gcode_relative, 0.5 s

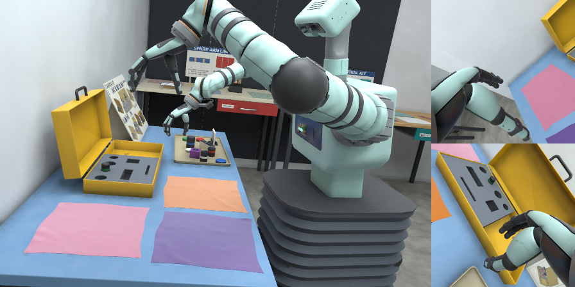R 449 -377 132, 0 0 -100, 97 23 0, 49, tips 13 8 105, 18 70 106, 3 70 106. L 548 153 372, 0 0 -100, -100 0 0, 81, tips 13 10 103, 18 -89 104, 3 -90 105. Base. Camera 566 955 488, -19 -94 -28, -98 17 11

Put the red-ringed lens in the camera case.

T1 G91 G1 X-74.5 Y-58.2 Z-0.6 A-0.1 B-0.1 C2.0 S49.1
